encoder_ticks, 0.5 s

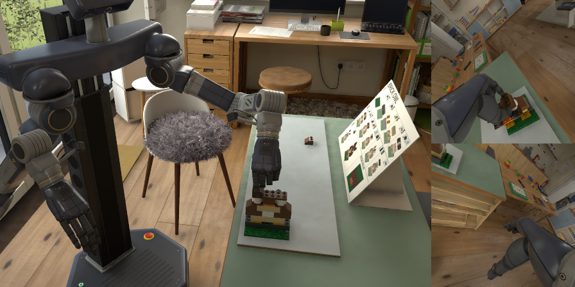R joints 99 47 -62 135 60 -100 11, 334 -329 895, 0 0 -100, 100 1 0, 96, tips 15 -12 123, 21 106 124, 4 106 125, -13 107 122, -28 104 102. L joints 26 68 -53 76 71 -83 -22, 576 79 910, 0 0 -100, -52 86 0, 15, tips 16 -26 124, 15 -67 125, 7 -45 62, -10 -43 56, -22 -42 51. Torso joints 473. Base. Camera 1083 -692 1601, -56 65 -51, 76 65 0
3173,2579,1339,3581,2726,909,2167,96,15,-12,123,21,106,124,4,106,125,-13,107,122,-28,104,102,2342,2827,1449,2908,2853,1105,1794,15,16,-26,124,15,-67,125,7,-45,62,-10,-43,56,-22,-42,51,473,0,0,2048

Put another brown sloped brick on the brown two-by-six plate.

3168,2581,1338,3578,2724,910,2170,96,15,-12,123,21,106,124,4,106,125,-13,107,122,-28,104,102,2344,2808,1441,2904,2843,1118,1782,0,17,-48,118,18,-45,118,7,-44,63,-10,-43,56,-21,-41,52,472,0,0,2048
